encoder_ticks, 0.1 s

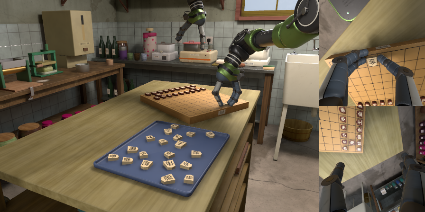R joints -1 56 31 5 -110 7, 745 -200 250, 26 0 -96, 96 -11 26, 126, tips 0 -75 146, 12 74 147, -12 74 147. L joints -40 12 69 -40 -85 -80, 462 -8 46, 0 0 -100, 58 81 0, 22, tips 0 21 145, 12 -16 146, -12 -20 147. Torso joints 805. Base. Camera 81 911 349, 58 -75 -31, -79 -61 -1
2035,2680,2396,2105,792,2133,126,0,-75,146,12,74,147,-12,74,147,1592,2179,2828,1594,1079,1139,22,0,21,145,12,-16,146,-12,-20,147,805,0,0,2048

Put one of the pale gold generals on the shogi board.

2035,2678,2401,2105,790,2133,126,0,-75,146,12,74,147,-12,74,147,1597,2162,2882,1595,1053,1110,29,0,23,145,12,-21,146,-12,-23,147,805,0,0,2048
